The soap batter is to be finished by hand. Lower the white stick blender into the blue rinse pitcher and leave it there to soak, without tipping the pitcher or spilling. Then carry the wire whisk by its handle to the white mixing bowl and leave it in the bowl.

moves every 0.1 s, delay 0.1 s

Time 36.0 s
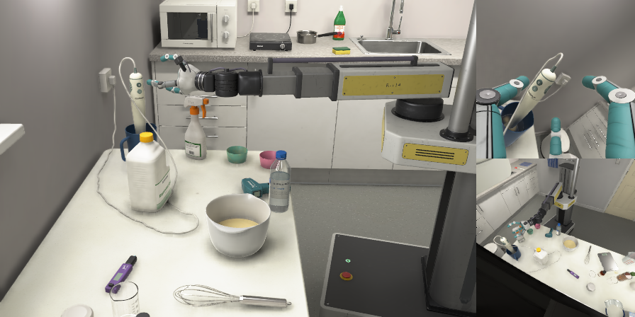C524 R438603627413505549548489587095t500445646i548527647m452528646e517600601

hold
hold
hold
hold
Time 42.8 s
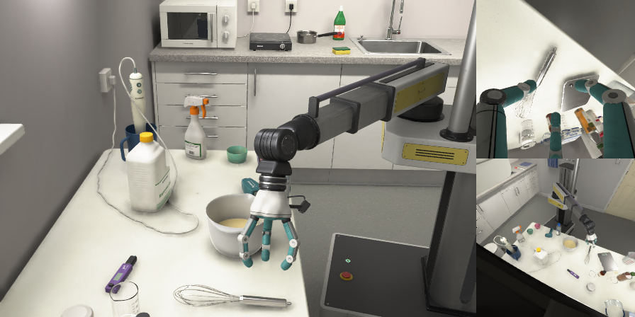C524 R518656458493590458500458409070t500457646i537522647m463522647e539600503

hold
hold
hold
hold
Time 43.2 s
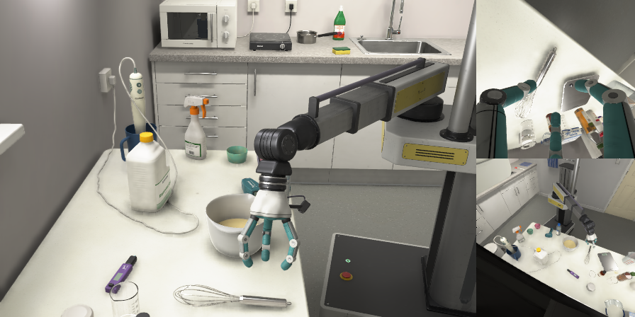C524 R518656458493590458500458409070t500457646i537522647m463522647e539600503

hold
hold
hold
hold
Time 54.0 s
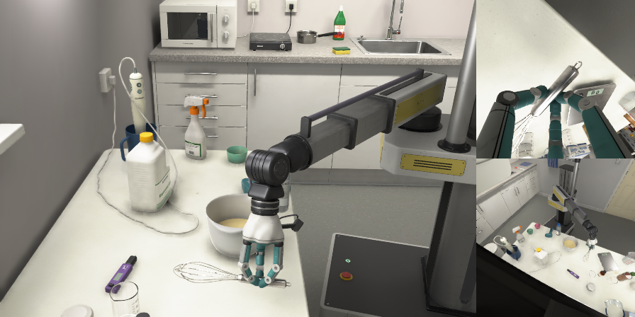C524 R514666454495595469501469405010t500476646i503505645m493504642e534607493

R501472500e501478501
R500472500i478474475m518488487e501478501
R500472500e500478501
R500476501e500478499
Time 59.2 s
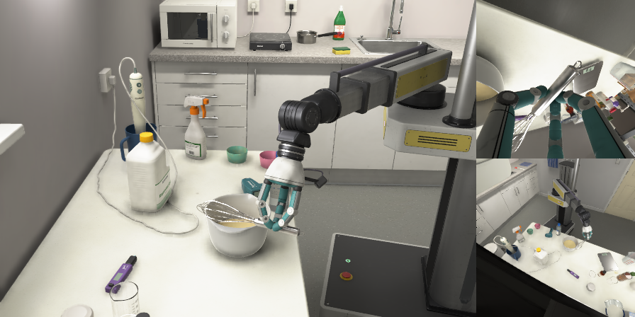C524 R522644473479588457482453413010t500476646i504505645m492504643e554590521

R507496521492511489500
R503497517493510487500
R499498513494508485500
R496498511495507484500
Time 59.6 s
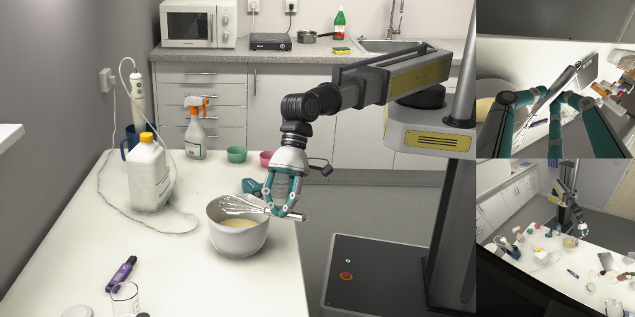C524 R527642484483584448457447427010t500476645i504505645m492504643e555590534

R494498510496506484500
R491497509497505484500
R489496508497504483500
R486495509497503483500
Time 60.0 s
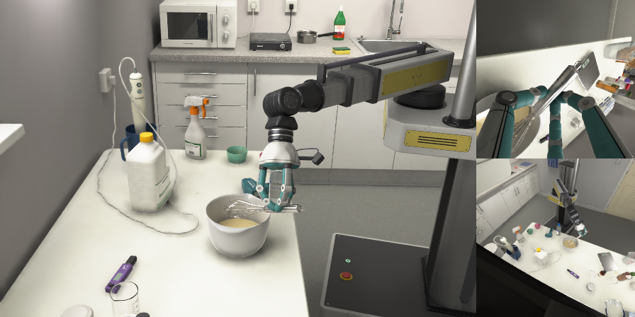C524 R525641489498583444439455435010t500476645i504505645m492504643e545590539

R484494509497502484500
R484493508497501486500
R486494508498500488500
R489495507499500491500
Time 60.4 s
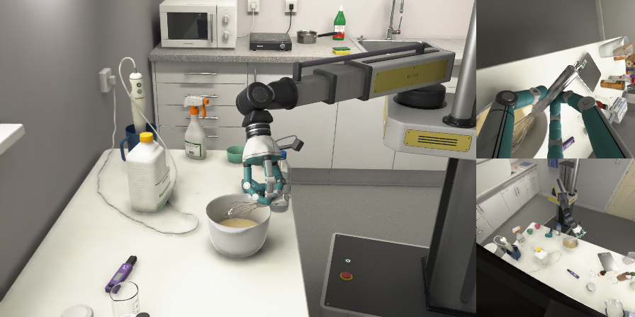C524 R519639492514579441428467439010t500476645i504505645m492504643e530590543

R492496505499500494500
R496498503499500497500i482473478m508486493
hold
hold
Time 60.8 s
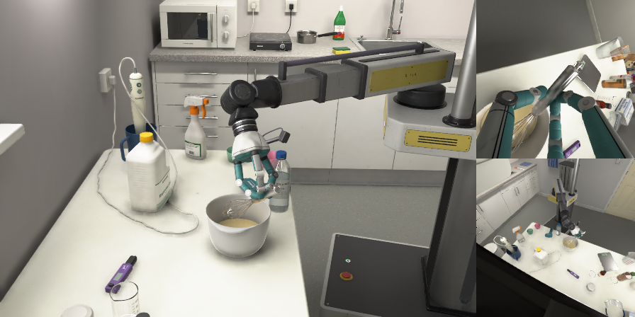C524 R515636494524576439424475440010t500476645i504505645m492504643e522590545

hold
hold
hold
R500500500
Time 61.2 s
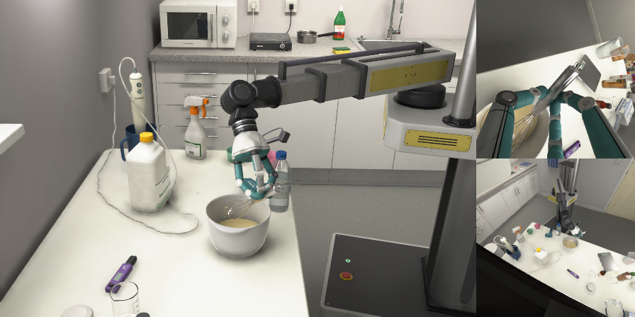C524 R515636494523576439424475440010t500476645i503505645m492504643e522590545

hold
hold
hold
hold
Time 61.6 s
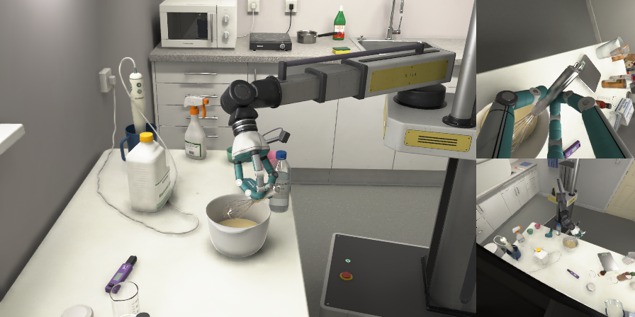C524 R515636494523576439424475440010t500476645i503505645m492504643e522590545

hold
hold
hold
hold
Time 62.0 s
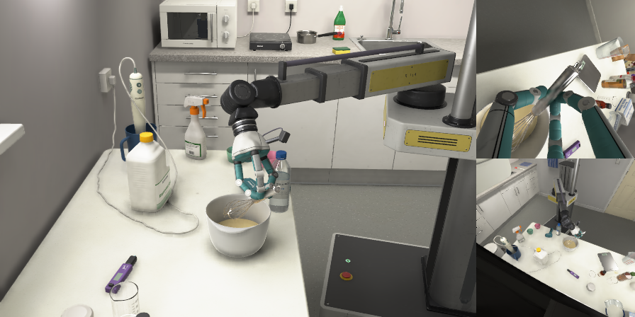C524 R515636494523576439424475440010t500476645i503505645m492504643e522590545

hold
hold
hold
Rm508485492
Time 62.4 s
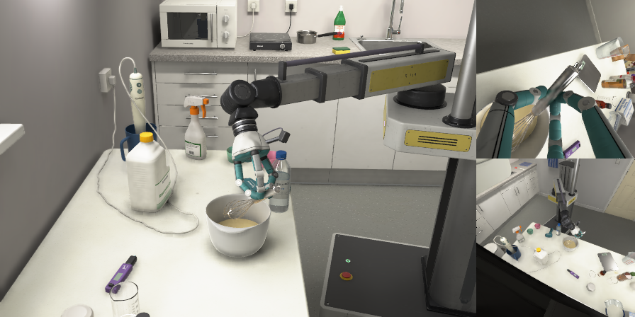C524 R515636494523576439424475440010t500476645i503505645m492504643e522590545

hold
hold
hold
hold
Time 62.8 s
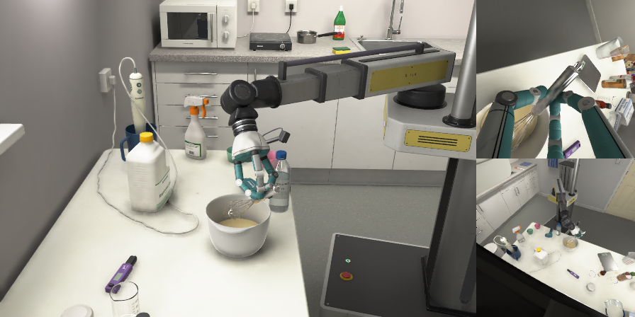C524 R515636494523576439424475440010t500476645i503505645m492503643e522590545

hold
Ri483473479
hold
hold
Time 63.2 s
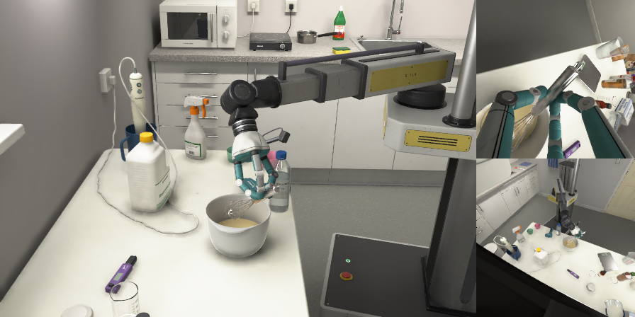C524 R515636494523576439424475440010t500476645i503505645m492503643e522590545

hold
hold
hold
hold
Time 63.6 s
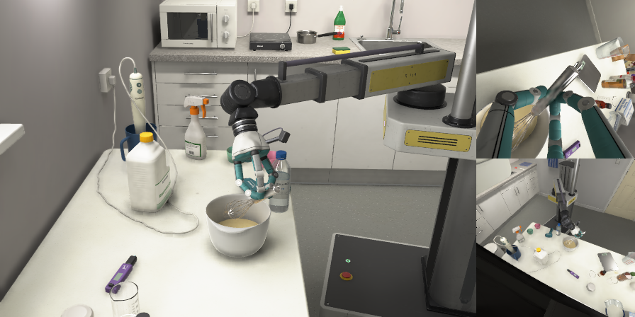C524 R515636494523576439424475440010t500476645i503505646m492503643e522590545

hold
hold
hold
hold
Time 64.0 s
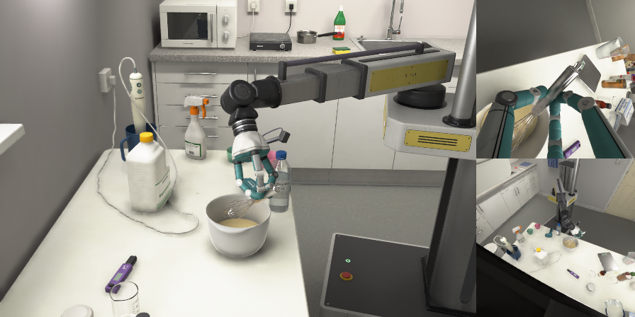C524 R515636494523576439424475440010t500476645i503505646m492503643e522590545

hold
hold
hold
hold
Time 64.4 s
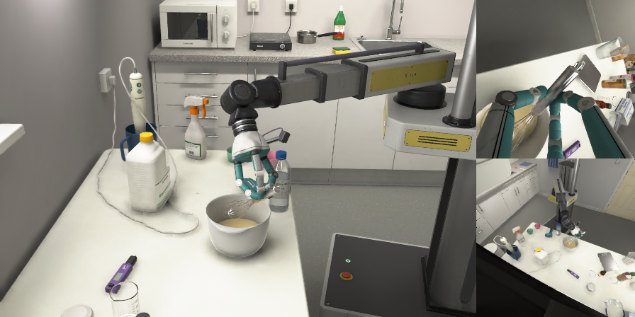C524 R515636494523576439424475440010t500476645i503505646m492503643e522590545

R500504500e500504500
R500511500e500512500
R500519500e500518500
R500524500e501522499
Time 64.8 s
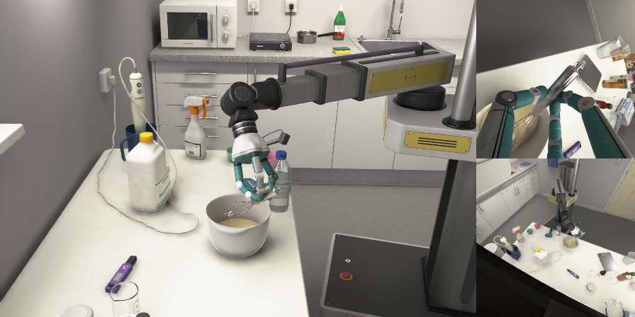C524 R515639494523576439424475440010t500476645i503505646m492503643e522592545

R500526500e501523499
R500523500e500522500
R500517501e500519502
R500508501e500509501
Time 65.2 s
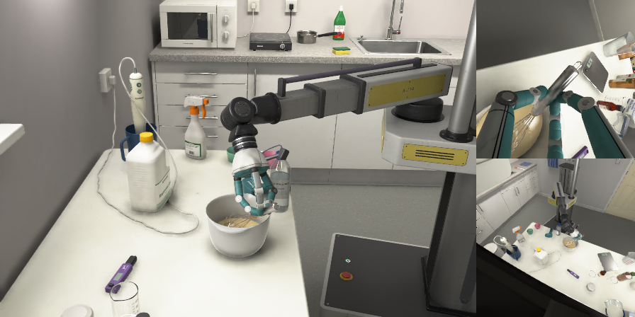C524 R515649494523576439424475440010t500476645i503505646m492504643e522602545

hold
hold
hold
Rt500522489i487482487m507493496
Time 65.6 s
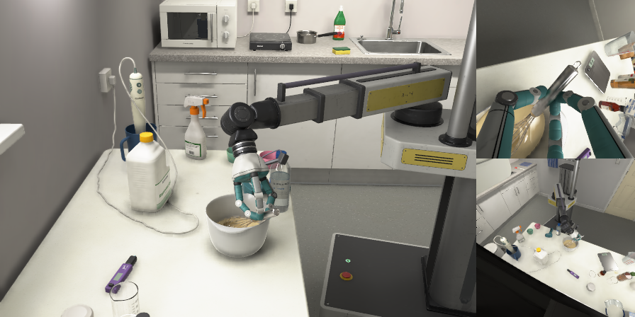C524 R515651494523576439424475440010t500476645i503505646m492504643e522604545

Rt500506498i497495498m501497499
Rt500499500i501500500m499500500
hold
Rt500500499i501500499m499500500
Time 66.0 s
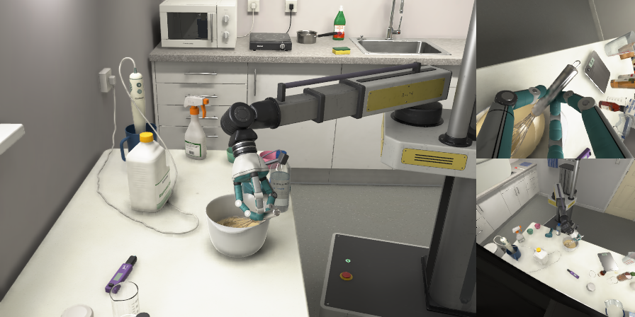C524 R515651494523576439424475440013t500474646i504506647m491504644e522604545

Rm499500500
Rt500498499i503501499m496502500
Rt500493500i511504500m488507501
Rt500487501i519508500m483510502
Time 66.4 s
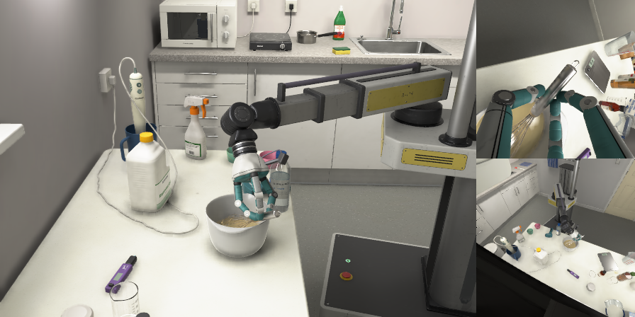C524 R515651494523576439424475440016t500472645i506507646m490505644e522604545

Rt500486501i521509501m483510502
Rt500491501i517508501m488507502
Rt500497500m494504501
Rt500501500
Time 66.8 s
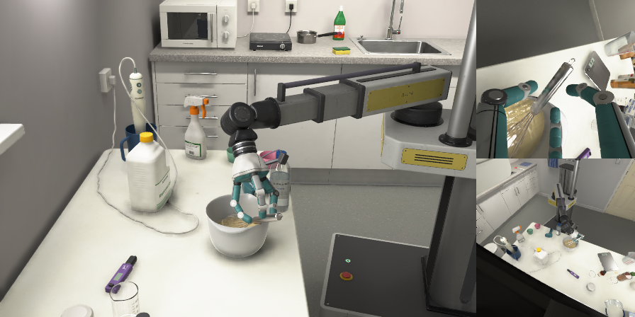C524 R515651494523576439424475440053t500458646i526515646m472515646e522604545

Rt500502500
Rt500503500m499501500
Rt500503500
Rt500503500
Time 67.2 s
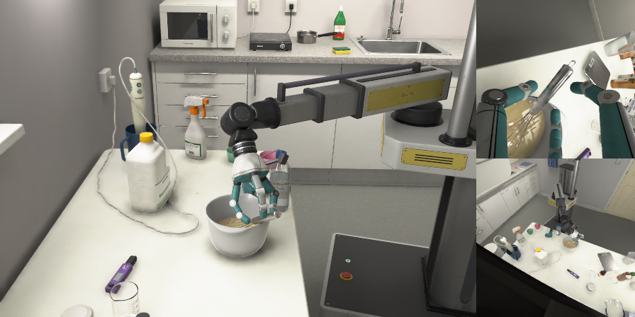C524 R515651494523576439424475440057t500460646i530518647m470517646e522604545

Rt500503500
R500498500t500503500
R500492500e500492500
R500484500e500484500
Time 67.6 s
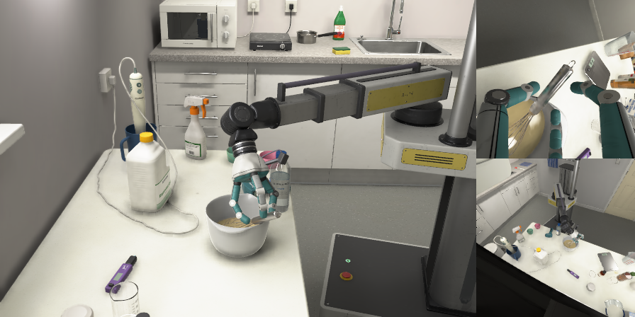C524 R515650494523576439424475440055t500463646i530518647m469517646e522604545

R500476500e500479501
R500471500e500478503
R500471500e500478503
R500473500e500478502
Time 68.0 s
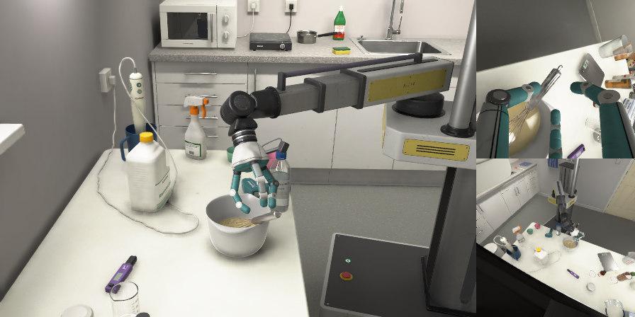C524 R515642494524575438424474440055t500464646i530518647m469517646e522596546

R500474500e500478501
R500475500e501478501
R500475500e501478500
R500479500e501478499
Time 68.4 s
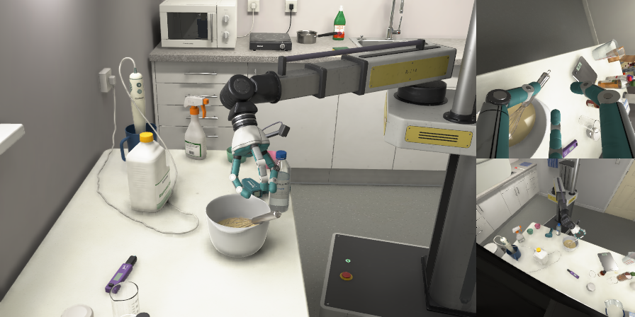C524 R515631494524574438424474440055t500464646i530518647m469517646e522586546

R500487500e501484498
R501495500
hold
hold
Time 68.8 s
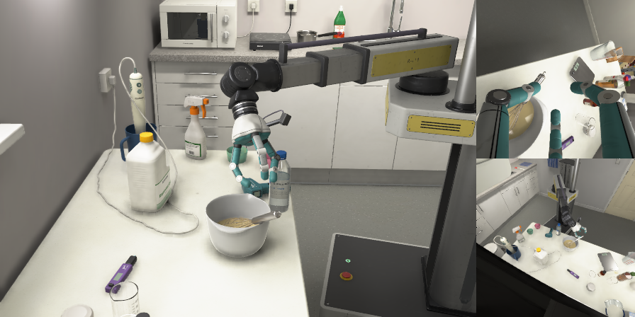C524 R515626494523576439424475440055t500464646i530518647m469517646e522579545

hold
hold
hold
hold
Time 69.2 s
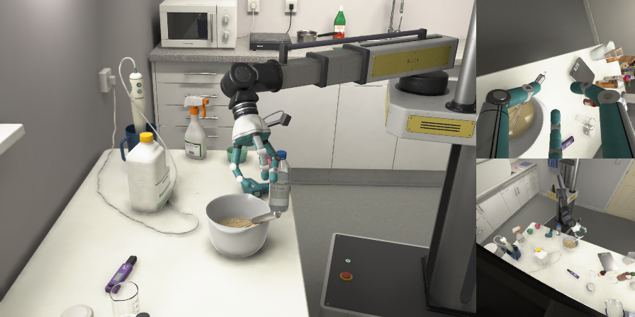C524 R515626494523575439424475440055t500464646i530518647m469517646e523579545

hold
hold
hold
hold
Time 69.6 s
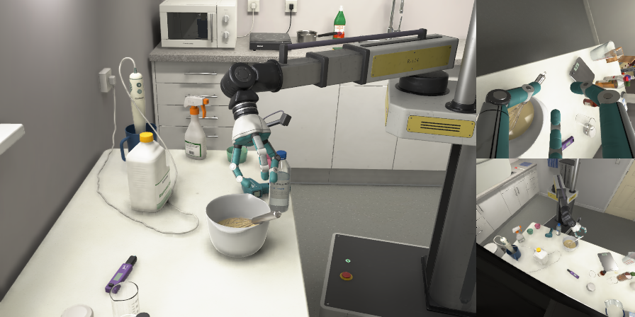C524 R515626494524575439424475440055t500464646i530518647m469517646e523579545

hold
hold
hold
hold
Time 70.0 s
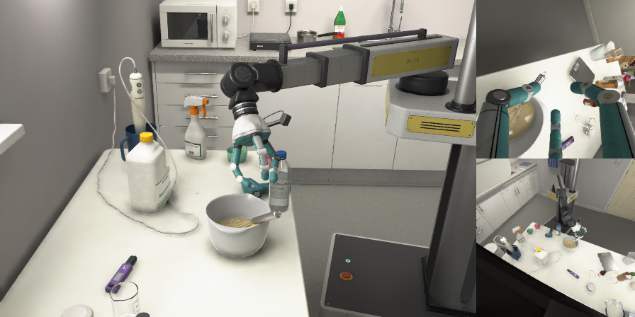C524 R515626494524575439424475440055t500464646i530518647m469517646e523579545

hold
hold
hold
hold
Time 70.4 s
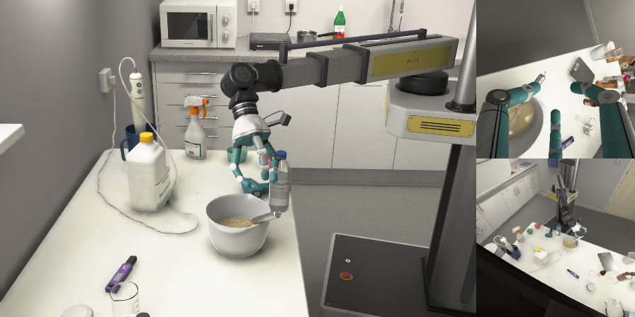C524 R515626494524575439424475440055t500464646i530518647m469517646e523579545

done
